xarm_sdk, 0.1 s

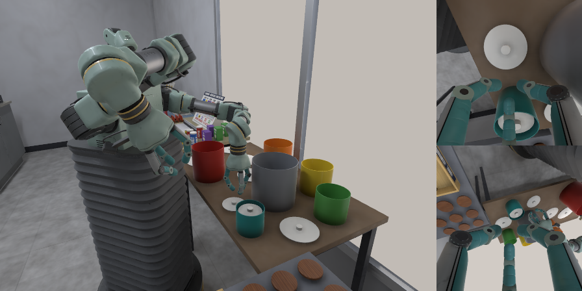R 428 -311 364, 17 47 -86, -14 88 45, 28, tips 0 -22 146, 19 11 147, -19 11 147. L 478 38 110, 1 -2 -100, 50 87 -1, 27, tips 0 22 146, 19 -11 146, -19 -11 147. Base. Camera 709 -743 589, -35 87 -34, 93 36 -3
right.set_servo_cartesian([428.4, -310.6, 364.3, 152.3, 12.4, -177.5])
right.set_gripper_position(167)
right.move_thumb(0.0, -21.8, 146.4)
right.move_index(19.0, 11.2, 146.9)
right.move_middle(-19.0, 11.2, 147.0)
left.set_servo_cartesian([477.8, 38.2, 110.4, -179.5, 1.2, 150.0])
left.set_gripper_position(164)
left.move_thumb(0.0, 21.8, 146.3)
left.move_index(19.1, -10.7, 146.4)
left.move_middle(-18.6, -10.9, 146.6)
base.move(0.0, 0.0, 0.0)

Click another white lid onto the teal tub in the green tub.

right.set_servo_cartesian([428.4, -310.7, 364.3, 152.3, 12.4, -177.5])
right.set_gripper_position(171)
right.move_index(19.3, 11.4, 147.0)
right.move_middle(-19.3, 11.5, 147.1)
left.set_servo_cartesian([452.8, 68.1, 64.2, -179.8, 0.1, 150.0])
left.set_gripper_position(166)
left.move_thumb(0.0, 21.5, 146.7)
left.move_index(18.4, -10.7, 146.7)
left.move_middle(-18.8, -11.0, 146.7)
base.move(-0.2, 0.1, 0.0)
